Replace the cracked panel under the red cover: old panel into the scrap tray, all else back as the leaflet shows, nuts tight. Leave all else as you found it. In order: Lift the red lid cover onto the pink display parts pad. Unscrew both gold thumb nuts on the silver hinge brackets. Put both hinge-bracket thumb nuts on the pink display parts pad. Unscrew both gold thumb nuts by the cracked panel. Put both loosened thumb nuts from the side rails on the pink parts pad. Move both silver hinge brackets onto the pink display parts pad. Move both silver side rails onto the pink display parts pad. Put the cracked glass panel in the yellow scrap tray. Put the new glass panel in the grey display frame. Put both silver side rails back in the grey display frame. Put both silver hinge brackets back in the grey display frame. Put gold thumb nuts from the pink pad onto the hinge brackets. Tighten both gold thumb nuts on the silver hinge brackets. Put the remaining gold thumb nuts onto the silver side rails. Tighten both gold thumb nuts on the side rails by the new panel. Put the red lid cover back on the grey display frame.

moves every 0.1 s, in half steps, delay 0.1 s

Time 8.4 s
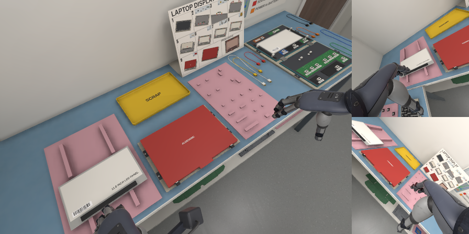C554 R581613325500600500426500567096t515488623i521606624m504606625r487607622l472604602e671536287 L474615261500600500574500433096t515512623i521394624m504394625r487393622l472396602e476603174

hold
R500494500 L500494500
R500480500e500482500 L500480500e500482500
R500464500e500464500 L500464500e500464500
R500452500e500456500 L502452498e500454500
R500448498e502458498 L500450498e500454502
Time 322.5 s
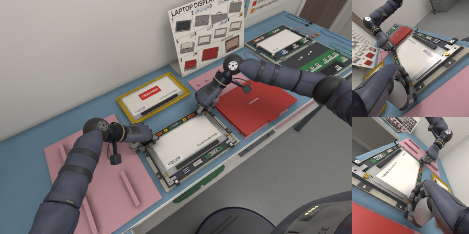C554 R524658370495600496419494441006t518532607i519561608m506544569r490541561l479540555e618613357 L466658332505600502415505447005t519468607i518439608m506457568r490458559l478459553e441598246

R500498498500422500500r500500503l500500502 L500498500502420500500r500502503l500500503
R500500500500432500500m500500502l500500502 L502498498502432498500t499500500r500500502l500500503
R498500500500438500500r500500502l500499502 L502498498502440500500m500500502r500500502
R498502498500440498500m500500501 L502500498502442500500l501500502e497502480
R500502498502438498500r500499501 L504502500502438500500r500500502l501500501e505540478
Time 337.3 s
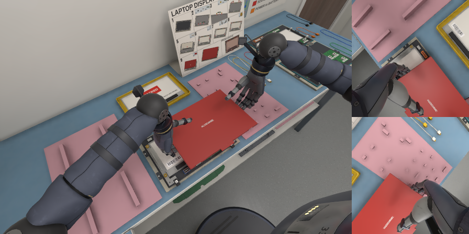C554 R546634365437566459555575537096t515488623i521604625m504606625r487607622l472604602e635610354 L495634331561567542556426537096t515512623i521396624m504395626r487394622l472395602e440586251

R419502442e441502515 L444502457m500510501
R444514461 L469512475m500509501
R467522477m501492501 L492520492
R481518487 L506516502504500496500
hold
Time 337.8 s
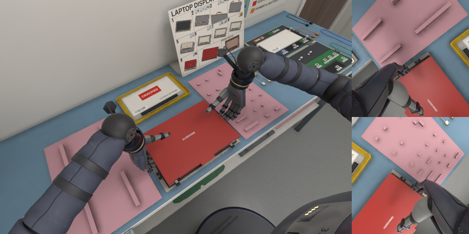C554 R531636354437566459555575537096t515488623i521605624m504607625r487607622l472604602e622612356 L480636320561567542556426537096t515512623i521396624m504395625r487394622l472395602e435586235

Lm501508501
L512498505
Rm500492501 Li501513503
L512498507
Lm500507502
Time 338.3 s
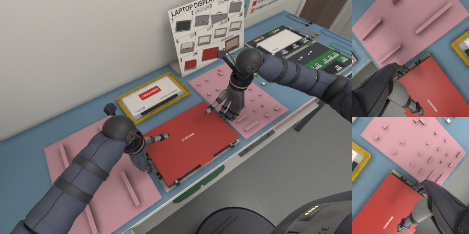C554 R530638354437566459555575537096t515488623i521605624m504606625r487607622l472604602e622613356 L479637320561567542556426537096t515512623i521396624m504395625r487394622l472395602e435587235

hold
Li499513503
Ri500487503
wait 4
Rm499493501
Lm500507501
hold
hold
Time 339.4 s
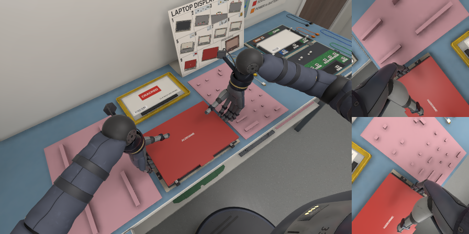C554 R530638354437566459554575537096t515488623i521605624m504606625r487607622l472604602e622613356 L479637320561567542556426537096t515512623i521396624m504394626r487394622l472395602e435587235

hold
R490506490 L512506507504502494500
R490512492496500504500 L512514507
R490516492 L512516507502502494500
R490516492494500504500m500493502 L512516507502502492500
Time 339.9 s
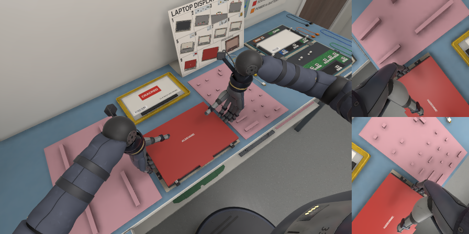C554 R530640354437566459555575537096t515488623i521605624m504606625r487607622l472604602e622613356 L479639320561567542556426537096t515512623i521396624m504394625r487394622l472395602e435588235

R490512492 L512514507
R490508490496498504500 L512510507
R490508490m500492501 L512506505e500498502
R490508490 L514504505e500498502
R490506492 L514504505m499507501
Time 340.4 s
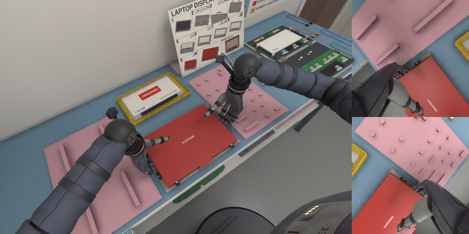C554 R530643354438566458556575536096t515488623i521605624m504607625r487607622l472604602e622614355 L479643320562567541555425538096t515512623i521396624m504394625r487394622l472395602e436589235

R490506492 L514504507i499513503
L512502507
hold
Li500513503
Lm501506501
L512498505
R496498496 L506496502
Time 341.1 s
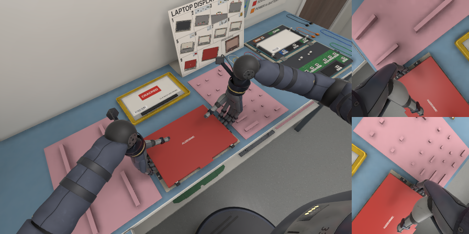C554 R530644354438566458556575536096t515488623i521604624m504606625r487607622l472604602e622615355 L479644321562567541555425538096t515512623i520396624m504394625r487394622l472395602e436589235

R504498500 L500496496i500513503
R510496504m501494501 L494496492
R512494507 L492492490
R508484508i499493501m500501500 L492482492m500499500
R504472504m500505499 L496472496m500495499
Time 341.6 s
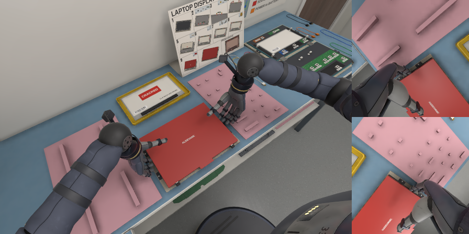C554 R533643356437565457554576536094t515488623i521595627m505600626r487607622l472604602e625614354 L477643319564565542554424537095t515512623i521405627m504400626r487394622l472395602e435589232

R496468498i499498500m499506499 L502470502502500500500
R488472491i500510498 L510474506i501490498m500496499
R477484483502500500500i501513498 L523484515i501487497m500498500
R469496479i501512498m500501500 L531496521i500488497
R473508483 L527508519
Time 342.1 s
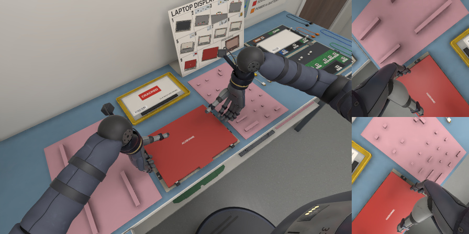C554 R529636353436565458554576536096t515488623i521603625m504606625r487607622l472604602e622612356 L480636321564564542554424536096t515512623i521398625m504394625r487394622l472395602e435587234

R483518489 L517516511
R492520494 L508518506i500499500
R496518498 L502518502
R498514500 L500516502
R500512500 L500514502
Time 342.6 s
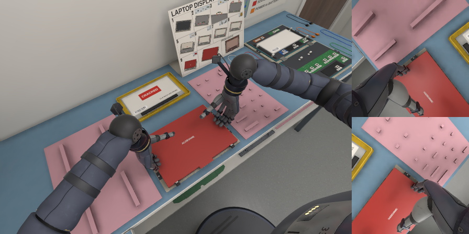C554 R526641351436565458554576536096t515488623i521605624m504606625r487607622l472604602e618615355 L483641323564565542554424536096t515513623i521394624m504394625r487394622l472395602e436589238

R500514500 L502514500
R500516500498500500500m500502500 L502516502
R498516500 L502516502m500497499
Ri500503499m500504499 Li501497499
Ri500504499m500505499 L502514504m500496499r500499500
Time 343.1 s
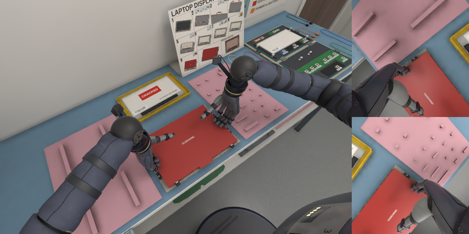C554 R526641351437565459554576537096t515488623i521603625m504603626r487605622l472604602e618615355 L483641323562566543555425536096t515513623i521397625m504396625r487394622l472395602e436589238

Ri500505498m500506499r500502499 Li501496498m500495499
Rm500506499r500503499 L502512504i501495498
R498504500i500506497m500507499 L502504504m500494499
R498492502 L500492502i501493498r500498500
R504480506i500507497m500508499 L494480498m500494500
R514470509i500503499 L488470491i500498499
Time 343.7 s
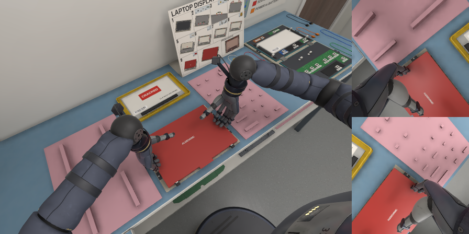C554 R526641351437565458554576536096t515488623i521603625m504604625r488607621l472604602e618615355 L483641323563566542555425537096t515512623i521396625m504395625r488393622l472395602e436589239

R525460513i500502499m500499500r500499500 L479460483i500502501m500501501r500501500e491476474
R529456517i500501500m500496501 L471456479m500504500e491472472
R529458521e529462513 L471458481
R527464519e531456513 L475464483m500502500
R517478511m500499500e520470507 L485478489
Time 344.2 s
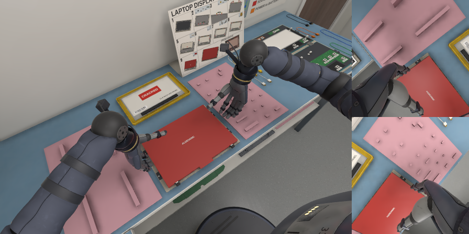C554 R532631356436565458554576536096t515488623i521605624m504608625r488607621l472604602e623609358 L477631319563565543554424536096t515512623i522394624m504393625r488393622l472395602e434584232

Rm500499500
L498500500
hold
hold
hold
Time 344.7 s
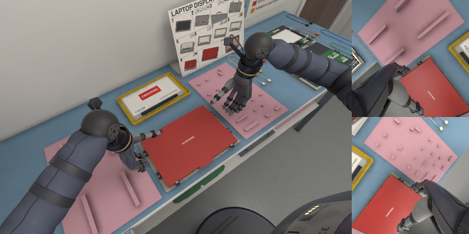C554 R534628357436564458554576536096t515488623i521606624m504607625r488607621l472604602e625605359 L475628318564564542554423536096t515512623i522394624m504393625r488393622l472395602e434582230

hold
hold
L500502500
hold
hold
hold
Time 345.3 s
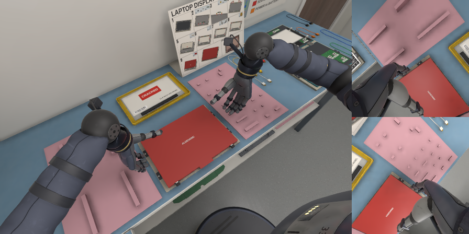C554 R534628357436564458554576536096t515488623i521606624m504607625r488607621l472604602e625605359 L475628318564564542554424536096t515512623i522394624m504393625r488393622l472395602e434582230

hold
hold
hold
hold
hold
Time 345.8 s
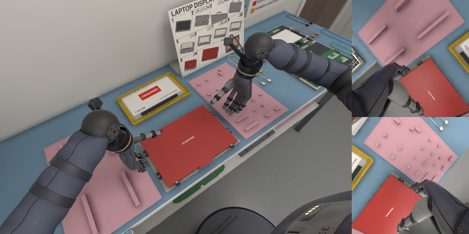C554 R534628357436564458554576536096t515488623i521606624m504607625r488607621l472604602e625605359 L475628318564564542554424536096t515512623i522394624m504393625r488393622l472395602e434582230

hold
hold
hold
hold
hold
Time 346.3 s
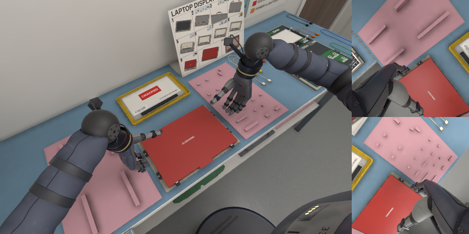C554 R534628357436564458554576536096t515488623i521606624m504607625r488607621l472604602e625605359 L475628318564564542554424536096t515512623i522394624m504393625r488393622l472395602e434582230

done
